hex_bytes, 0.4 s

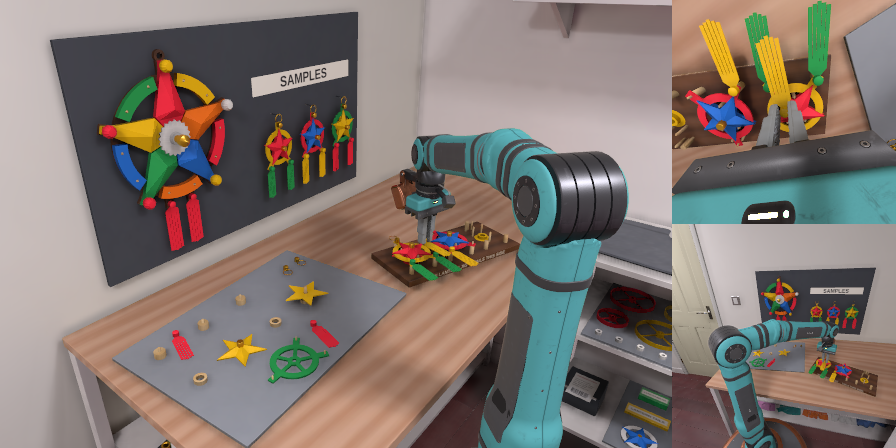R 224 609 1166, -1 100 0, -81 -1 -59, 12. Camera 708, 0 44 90, 100 1 0

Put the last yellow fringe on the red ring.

92F39581E7FF7F98E3EB0
